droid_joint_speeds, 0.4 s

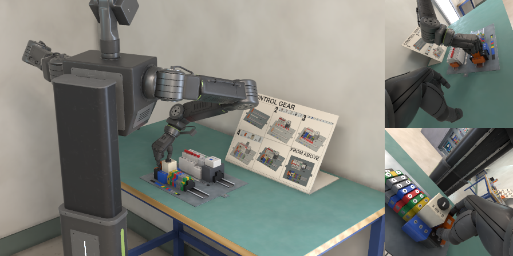R joints 74 36 -114 117 103 -58 -92, 258 -72 54, 1 7 -100, -94 34 1, 12, tips 18 22 104, 15 56 105, 5 38 53, -9 36 47, -18 35 42. L joints 95 61 -122 139 59 -35 18, 336 111 151, 0 0 -100, -35 94 0, 32, tips 13 -9 104, 13 -69 105, 5 -37 62, -8 -34 56, -18 -33 50. Torso joints 827. Base. Camera -1541 -1046 973, 85 40 -35, 42 -91 -1

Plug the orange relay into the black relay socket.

[0.04, 0.02, 0.03, 0.07, 0.02, -0.03, 0.05, 1.00, 0.000, 0.000, 0.000, 0.000, 0.000, 0.000, 0.000, 0.000, 0.000, 0.000, 0.000, 0.000, 0.000, 0.000, 0.000, 0.00, 0.01, 0.00, 0.01, -0.01, 0.00, 0.01, 0.61, 0.000, 0.000, 0.000, 0.000, 0.000, 0.000, 0.000, 0.000, 0.000, 0.000, 0.000, 0.000, 0.000, 0.000, 0.000, 0.001, 0.000, 0.000, 0.000]
